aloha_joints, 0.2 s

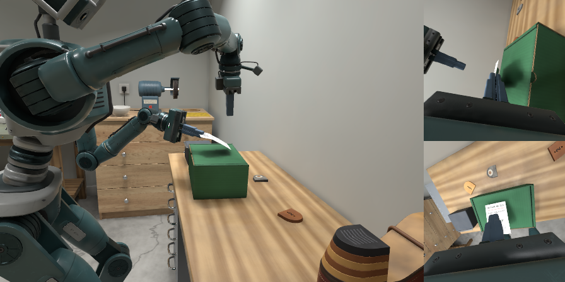R joints 115 17 -106 78 -66 77 69, 526 -24 253, 11 15 -98, -19 -97 -17, 0. L joints 1 9 -22 133 27 -52 84, 437 16 173, 73 -66 -18, -20 5 -98, 0. Torso joints 366. Base. Camera 176 -849 387, 32 91 -25, 95 -32 3
[0.016, 0.160, -0.390, 2.325, 0.470, -0.902, 1.461, 0.00, 2.002, 0.290, -1.844, 1.363, -1.149, 1.337, 1.209, 0.00, 0.366, 0.000, 0.000, 0.000]

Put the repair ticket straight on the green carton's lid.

[0.019, 0.140, -0.411, 2.312, 0.448, -0.903, 1.459, 0.00, 2.001, 0.291, -1.844, 1.364, -1.149, 1.335, 1.209, 0.00, 0.366, 0.000, 0.000, 0.000]
